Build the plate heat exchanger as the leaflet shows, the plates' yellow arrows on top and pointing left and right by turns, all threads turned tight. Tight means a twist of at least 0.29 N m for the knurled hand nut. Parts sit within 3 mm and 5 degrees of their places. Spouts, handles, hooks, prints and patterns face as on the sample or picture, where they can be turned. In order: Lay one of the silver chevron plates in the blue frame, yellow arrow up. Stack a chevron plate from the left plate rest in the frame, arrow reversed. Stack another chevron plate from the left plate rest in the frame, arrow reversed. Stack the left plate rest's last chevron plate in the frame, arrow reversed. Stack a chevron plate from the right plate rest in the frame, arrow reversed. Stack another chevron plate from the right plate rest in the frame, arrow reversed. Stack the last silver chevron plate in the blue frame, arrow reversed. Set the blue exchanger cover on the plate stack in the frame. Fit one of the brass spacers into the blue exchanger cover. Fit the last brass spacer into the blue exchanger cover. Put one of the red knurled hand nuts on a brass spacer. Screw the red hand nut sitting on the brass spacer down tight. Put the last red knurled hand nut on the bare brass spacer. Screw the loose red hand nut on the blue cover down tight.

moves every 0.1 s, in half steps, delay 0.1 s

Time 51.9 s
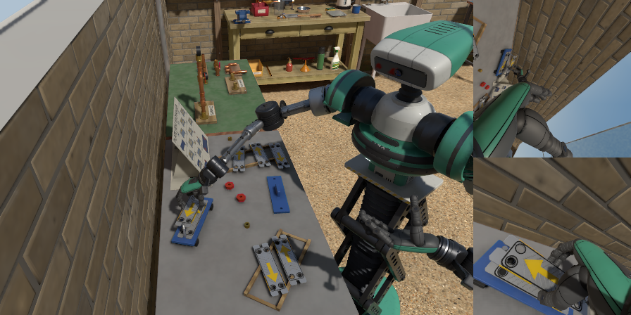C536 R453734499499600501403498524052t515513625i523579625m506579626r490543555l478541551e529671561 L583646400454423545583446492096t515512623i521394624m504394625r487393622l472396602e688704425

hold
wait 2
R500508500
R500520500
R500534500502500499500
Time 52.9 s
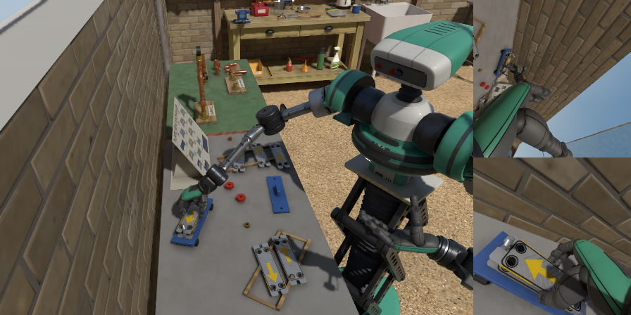C536 R453743499500600502403499524052t515513625i523579625m506579626r490543555l478541551e529674558 L583646400454423545583445492096t515512623i521394624m504394625r487393622l472396602e688704425

R500514500
R500504500
hold
hold
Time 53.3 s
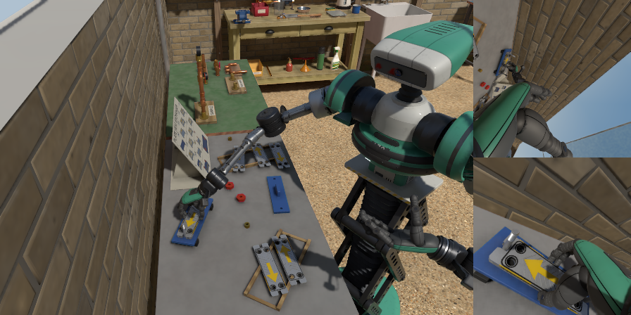C536 R453746499500600503403500523052t515513625i523579625m506579626r490543555l478541551e530676556 L583646400454423545583446492096t515512623i521394624m504394625r487393622l472396602e688704425

Rt500510499i500496500m500496499
Rt500503500i500499500m500499500
R500500500t500499500i500501500m500501500
Rt500499500i500501500m500501500
Rt500498500i500502500m500502500
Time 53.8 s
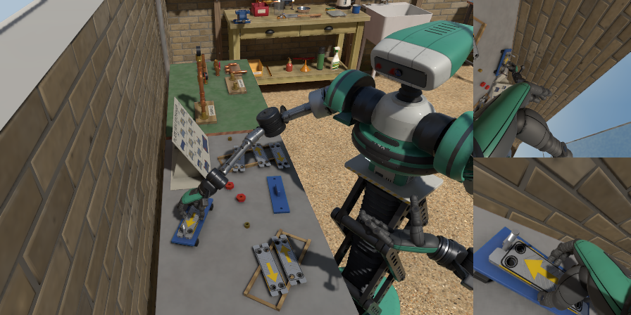C536 R453746499500600503403500523054t515511625i524580625m506580626r490543555l478541551e530676556 L583646400454423545583446492096t515512623i521394624m504394625r487393622l472396602e688704425

Rt500498500i500502500m500502500
Rt500494500i500505500m500506500r500499502l500499501
Ri500505500r500497503
Rt500497500i500504500r500498506l500499504
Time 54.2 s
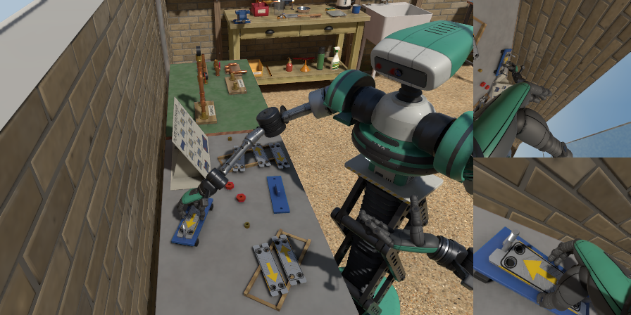C536 R453746499500600503403500523062t515507625i524584625m506585626r490542556l478541551e530676556 L583646400454423545583446492096t515512623i521394624m504394625r487393622l472396602e688704425

Rr500499504l501499504
Rr500500503l501499506
Rr500501504
Rr500500504l501500504
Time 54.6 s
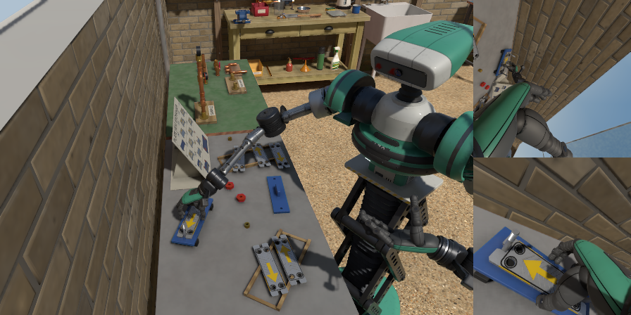C536 R453746499500600503403500523066t515506625i524587625m506587626r490540561l478539556e530676556 L583646400454423545583446492096t515512623i521394624m504394625r487393622l472396602e688704425

hold
Rr500500502
hold
R500498500
R500490500
R500480500
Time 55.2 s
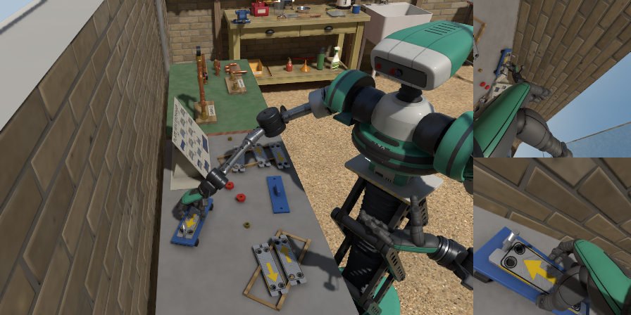C536 R453746499500600503403500523066t515506625i524587625m506587626r490540566l479539560e530676556 L583646400454423545583446492096t515512623i521394624m504394625r487393622l472396602e688704425

R501464502
R501450502
R500436500
R503430497e491472515
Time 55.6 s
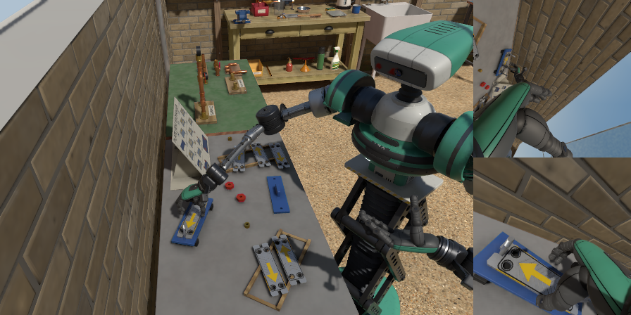C536 R453741499500600503403499523066t515506625i524587625m506587626r490540566l479539560e529674558 L583646400454423545583446492096t515512623i521394624m504394625r487393622l472396602e688704425

R513434494500498500500
R530448486500496500500
R552464476500492500500
R570480466500490500500
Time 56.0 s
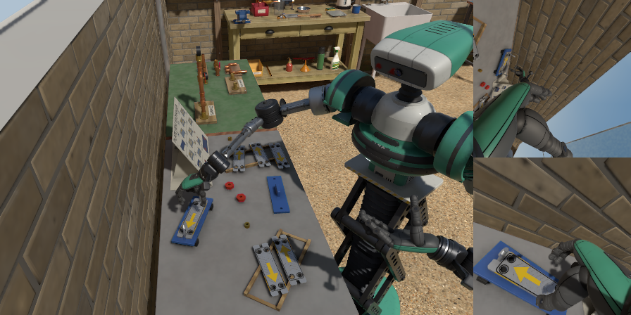C536 R456727498500600502402499522066t515506625i524587625m506587626r490540566l479539560e528669562 L583646400454423545583446492096t515512623i521394624m504394625r487393622l472396602e688704425

R585492459500488500500
R594498454499486498500
R597500452500484497500e503504503
R597500452500484497500e500506497
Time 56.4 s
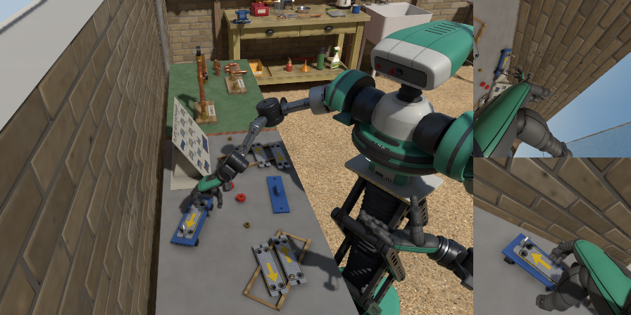C536 R472724490499600502401499513066t515506625i524587625m506587626r490540566l479539560e530670565 L583646400454423545584446492096t515512623i521394624m504394625r487393622l472396602e688704425

R597500452499486498500e501510492
R597500452499486498500
R597498452500484500500
R597500452500484500500
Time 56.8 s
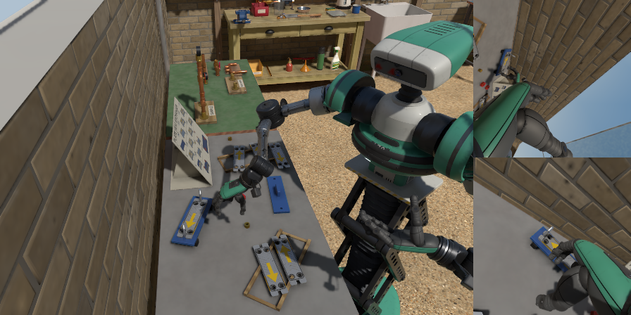C536 R492724480499600501400499503066t515506625i524587625m506587626r490540566l479539560e530672564 L583646400454423545584446492096t515512623i521394624m504394625r487393622l472396602e688704424

R596502453499486498500
R596500453499486498500e501520463
R597500452500486500500e502520458
R596500453500484500500e504522451
